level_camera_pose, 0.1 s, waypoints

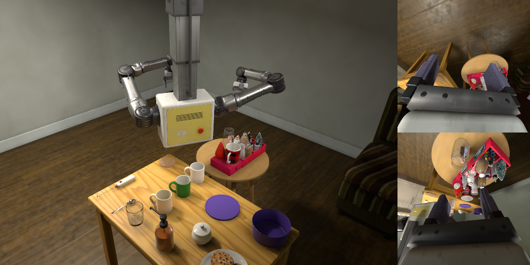R 293 871 1976, -15 90 -41, 99 16 -1, 63. L -171 805 2026, 0 100 0, 95 0 33, 94. Base. Camera 1118, 1 51 86, 100 -2 0
R573718744485590459599516499063 L457701756500600500595500533094 B500500500

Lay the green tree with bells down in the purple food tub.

R589739735466569436594518469063
